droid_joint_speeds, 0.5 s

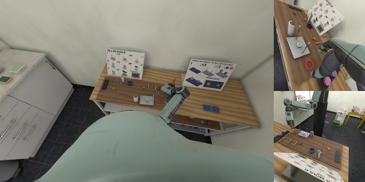R joints 53 15 89 34 -90 -65, 484 -330 129, -1 0 -100, 96 29 -1, 86, tips 20 2 149, 31 107 150, 8 108 150, -13 48 80. Torso joints 799. Camera 97 -13 943, 51 -10 -86, -19 -98 0

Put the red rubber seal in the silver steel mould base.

[-0.01, -0.02, -0.14, 0.00, 0.13, -0.08, 0.42, 0.000, 0.014, 0.000, -0.001, -0.009, 0.000, 0.000, -0.008, 0.000, 0.000, 0.000, -0.003, 0.000]
